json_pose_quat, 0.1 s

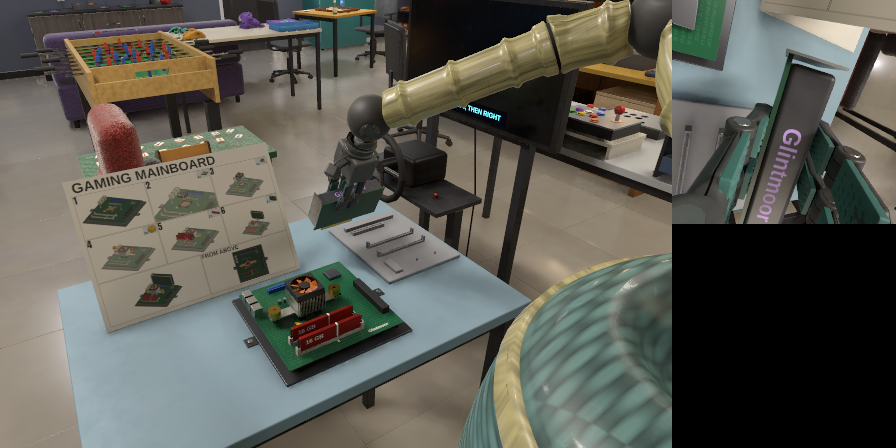R 861 -227 165, 45 0 -89, 89 1 45, 32. Base. Camera 15 281 651, 75 -44 -49, -51 -86 -1
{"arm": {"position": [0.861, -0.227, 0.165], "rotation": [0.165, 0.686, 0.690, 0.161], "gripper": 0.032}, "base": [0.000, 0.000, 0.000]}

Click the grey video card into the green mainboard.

{"arm": {"position": [0.840, -0.180, 0.167], "rotation": [0.145, 0.688, 0.693, 0.160], "gripper": 0.022}, "base": [0.000, 0.000, -0.001]}
